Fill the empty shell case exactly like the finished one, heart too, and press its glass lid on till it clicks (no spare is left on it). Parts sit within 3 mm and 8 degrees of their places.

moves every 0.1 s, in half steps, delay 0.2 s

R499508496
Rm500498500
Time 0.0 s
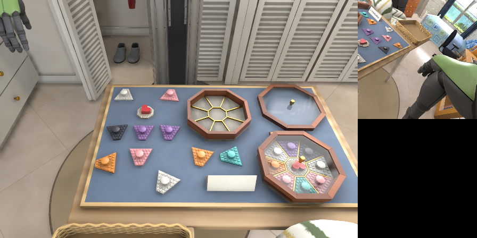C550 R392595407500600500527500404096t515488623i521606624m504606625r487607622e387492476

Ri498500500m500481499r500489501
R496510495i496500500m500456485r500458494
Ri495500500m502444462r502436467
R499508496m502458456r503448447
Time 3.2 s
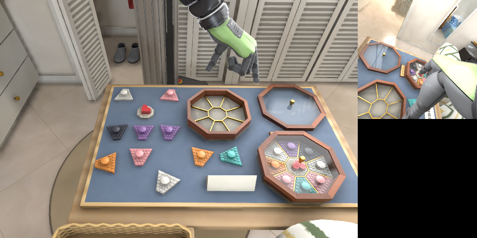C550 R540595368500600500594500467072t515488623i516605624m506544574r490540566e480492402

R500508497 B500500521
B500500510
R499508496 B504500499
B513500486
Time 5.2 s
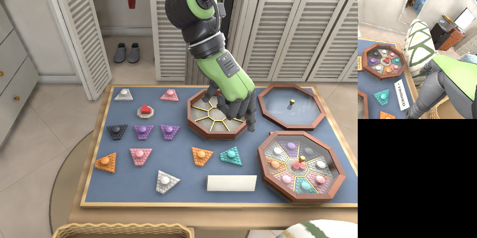C550 R527594334500600500571500430072t515488623i516605624m506544574r490540566e487492391

hold
hold
hold
hold
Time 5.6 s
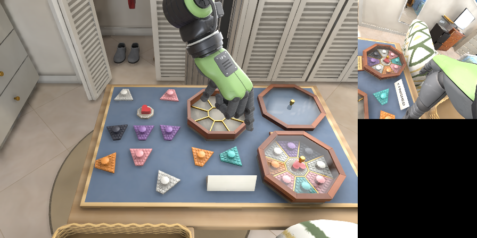C550 R526594334500600500572500430072t515488623i516605624m506544574r490540566e487492391

hold
hold
hold
R525512503498502491500t500503501i500497501
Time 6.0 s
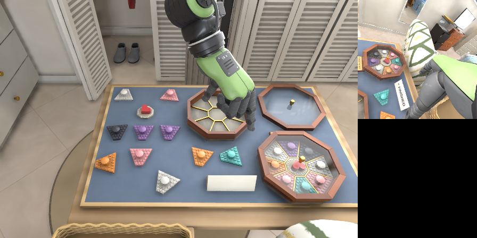C550 R527594335500600500572500430072t515488623i516605624m506544574r490540566e487492391

R545516515496506483500t500511501i499489501
R543528519494522477500t500511501
R527544514492540473500t500512500i500487500
R516560507493554475500t500511500i500487500
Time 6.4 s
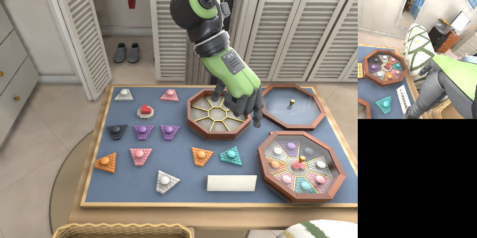C550 R533596338510599497566491426058t515497625i515596625m506544574r490540566e483498396

R511570501495560478500t500513500i500487500
R512576498500562484500t500514500i500487500
R510578497505564491500t500512500i500488500
R509582498509564495500t500510500i500495500
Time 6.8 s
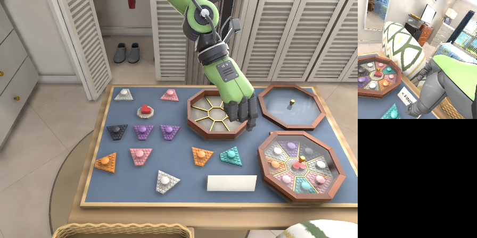C550 R536608339522597487529481406036t515511624i515580625m506544574r490540566e481523413

R506582498514564499500t500507500i500495500
R505580496517558499500t500502500i500497500
R501576494517550499500t500502500
R499566496514538499500t501508498i501491498m500500499r500500499
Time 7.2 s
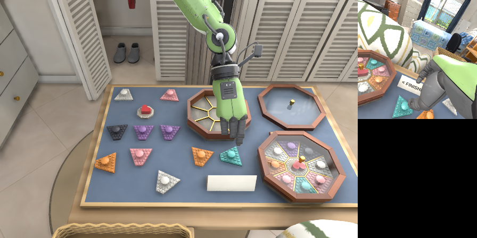C550 R538624340518598487485490402022t515521624i515573625m506544574r490540566e494545422

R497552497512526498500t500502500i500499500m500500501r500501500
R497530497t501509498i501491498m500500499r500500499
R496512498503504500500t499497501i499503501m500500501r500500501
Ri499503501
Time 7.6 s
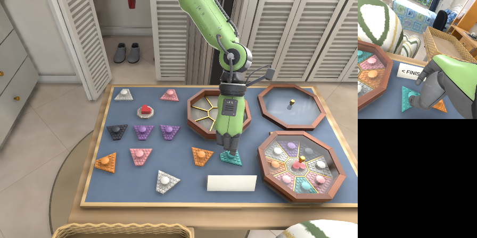C550 R538634340517598492465499406015t516525624i516568625m506543574r490540566e504553422

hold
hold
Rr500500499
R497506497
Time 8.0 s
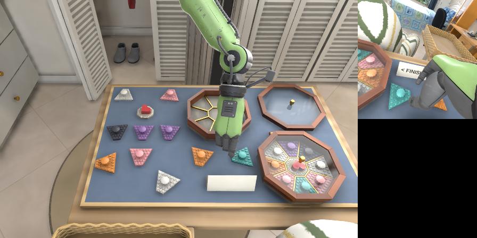C550 R538634340517598492465499406019t515523624i515571626m506543574r490540567e504553422

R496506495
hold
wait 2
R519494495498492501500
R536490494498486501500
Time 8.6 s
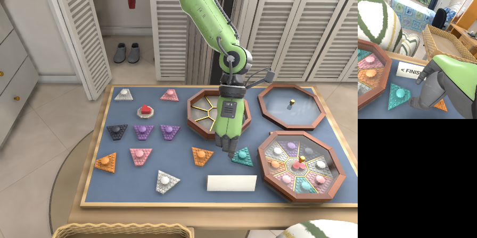C550 R538634340517598492465498406020t515522625i515571626m506543574r490540566e505553422

R539506494501490502500
R525528496504498502500
R512526496
hold
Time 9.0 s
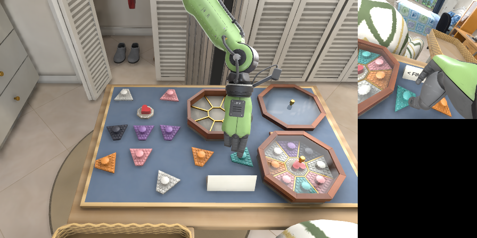C550 R544634339516599493471498404020t515522625i515571626m506543574r490540566e509555421

R496504498500500500500
R497504500
hold
hold
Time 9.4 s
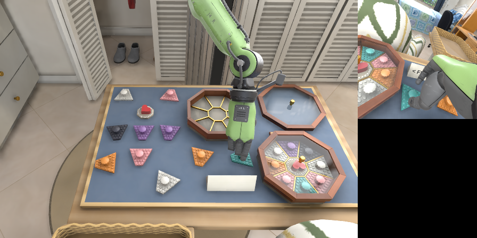C550 R545636339516599495471499404020t515522625i515571626m506543574r490540566e510556421

R497518497500498500500t500506500i500494500
R496530495502496499500
R497532497i500494500
R497522497t500505500i500494500
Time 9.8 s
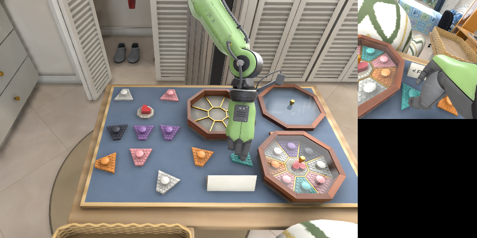C550 R545638339516599495472500404016t515525625i515569626m506543574r490540566e512556421

R497514497t500504500i500494500
Rt500504500i501493500
Rt500502499i500496499
Rt501507498i501492497m500500498r500500499
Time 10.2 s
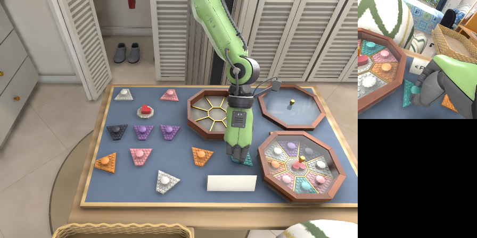C550 R545642339516599496473500404008t515529625i515563626m506543574r490540566e514557421

Rt501511497i502489496m500500497r500500497
Rt501513496i502489496
R499500498i502489496m500500497r500500497
R496480501502510499500m500500497r500500497
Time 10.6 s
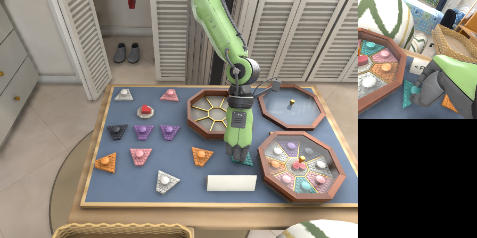C550 R545642339516599496473500404007t515530624i516561625m506544572r490540564e514557421

R494456505504524499500m500500497
R490448513507544497500m500500497r500500497
R486454524510562497500
R481468531510572497500m500500497r500501497
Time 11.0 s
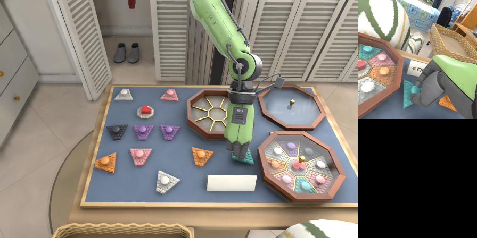C550 R544635340516599495462502408007t515530624i516561625m506544569r490540561e510555421

R481480533509576498500
R480492536507578499500t502512497m500500497r500501498
R482498538506578501500
R480502539503578503500m500501497r500501499
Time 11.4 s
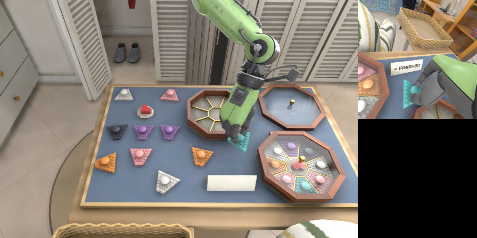C550 R540628346516599493421508439007t515531624i516562625m506544566r490541557e511556421

R481504541499578506500
R481504543498578510500
R482506545497576512500
R481516543496568514500
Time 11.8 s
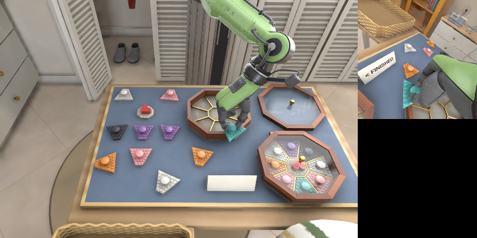C550 R536628355508599487401506490007t515530624i516561625m506545563r490542556e517558421

R480530539496558514500
R485544520498536507500
R494548499500514500500
R498536491500502497500
